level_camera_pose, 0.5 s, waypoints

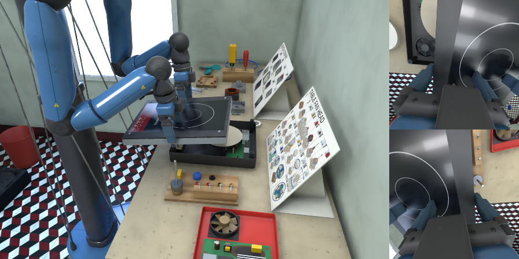R -80 518 832, 14 98 13, -15 15 -98, 94. L -46 519 1028, 8 98 -17, -18 -16 -97, 94. Base. Camera 742, -1 53 85, 100 3 0
R480630458514598513485515402094 L488630507508598483482484403094 B500500500

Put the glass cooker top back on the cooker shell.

R481629461515598516486518403094 L488629504508598481482482403094 B502509500
